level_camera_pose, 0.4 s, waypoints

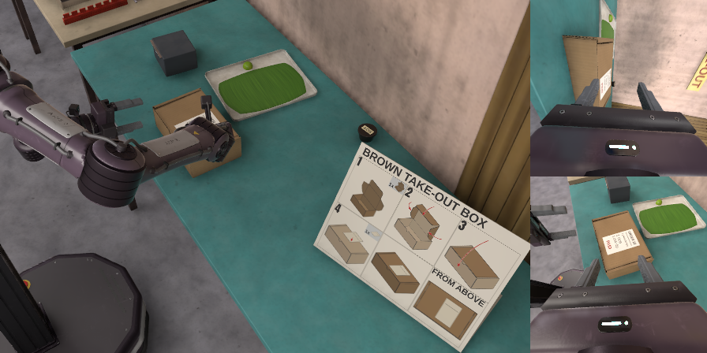R -155 1062 1037, -22 61 76, 95 -2 30, 69. L -345 1110 1153, 84 17 52, 15 -98 9, 70. Base. Camera 1254, 0 77 64, 100 0 0
R461765509478561576595498530069 L414778538584517552515402509070 B500500500

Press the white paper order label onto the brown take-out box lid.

done
